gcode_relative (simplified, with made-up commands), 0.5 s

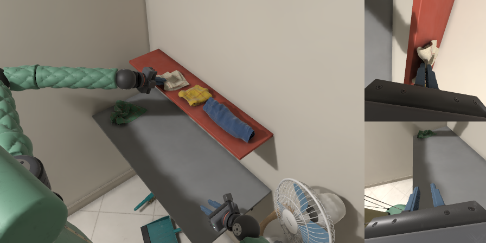R 581 37 156, -6 84 -53, 100 7 0, 28. L 730 580 343, 88 5 -47, 47 3 88, 4. Base. Camera 208 -330 1164, 39 57 -72, 82 -57 0

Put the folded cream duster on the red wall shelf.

T2 G91 G1 X7.8 Y0.5 Z-3.3 A0.0 B0.0 C0.0 S0.0
